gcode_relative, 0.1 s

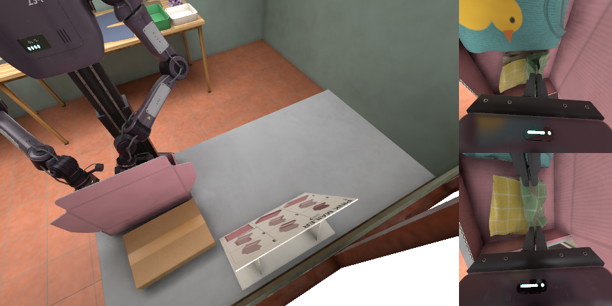R 395 -139 86, 41 17 -90, 91 -2 41, 3. L 395 -41 90, 37 -37 -85, 91 -2 41, 3. Base. Camera 929 186 885, -51 23 -83, 47 88 -4

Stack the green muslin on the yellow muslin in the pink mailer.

T1 G91 G1 X-7.6 Y-0.1 Z-5.8 A-0.3 B1.3 C0.2 S0.0
T2 G91 G1 X-7.6 Y0.0 Z-5.6 A0.0 B1.5 C0.1 S0.8
